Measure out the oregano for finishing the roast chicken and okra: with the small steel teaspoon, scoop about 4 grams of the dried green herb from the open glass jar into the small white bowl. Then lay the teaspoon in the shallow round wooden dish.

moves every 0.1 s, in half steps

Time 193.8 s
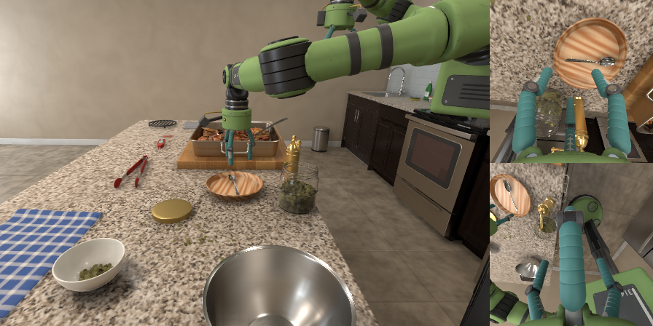C521 R568502461500600500569500572102e624463499 L495567435499600500435499576070e519504370

L500476500
hold
hold
hold
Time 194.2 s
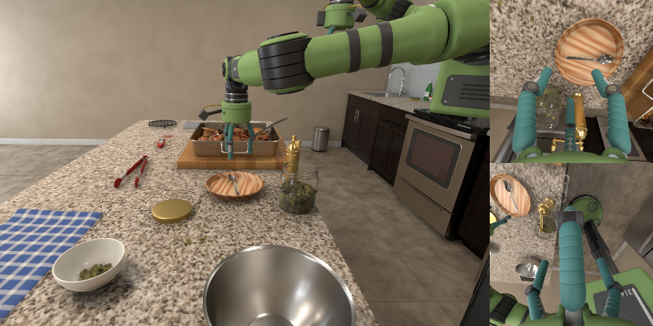C521 R567502461500600500569500572102e624463499 L495564436500600500435500576070e519503370

hold
hold
hold
hold
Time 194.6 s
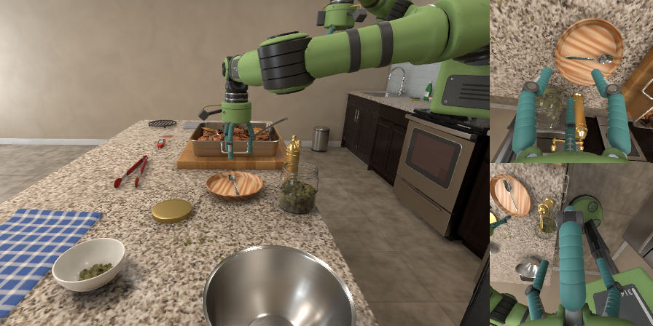C521 R568502461500600500569500572102e624463499 L495564435500600500435500576070e519503370

hold
hold
hold
hold
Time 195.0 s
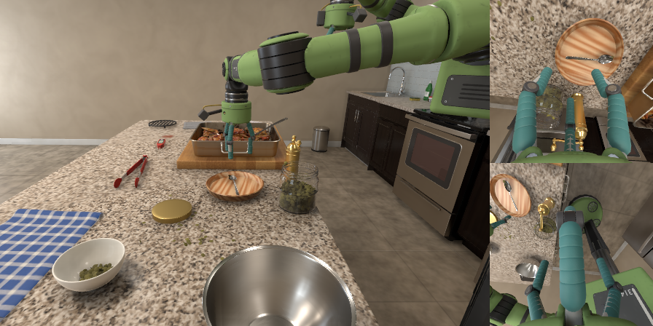C521 R568502461500600500569500572102e624463499 L495564435500600500435500576070e519503370

done
